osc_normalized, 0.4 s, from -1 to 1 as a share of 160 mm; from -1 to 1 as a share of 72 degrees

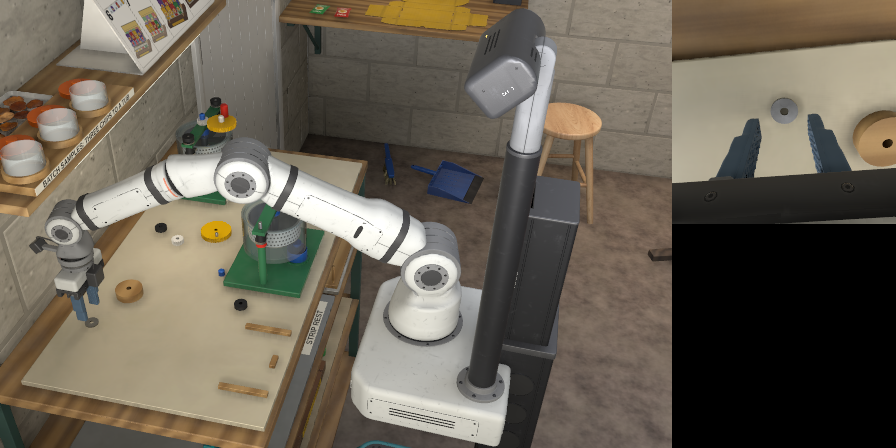R 745 159 59, 1 0 -100, 4 -100 0, 41. Base. Camera -54 1167 1166, 20 -78 -60, -97 -26 1

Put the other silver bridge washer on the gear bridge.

[0.000, -0.003, -0.179, 0.000, 0.000, 0.000, 0.25, 0.000, 0.000, 0.000]
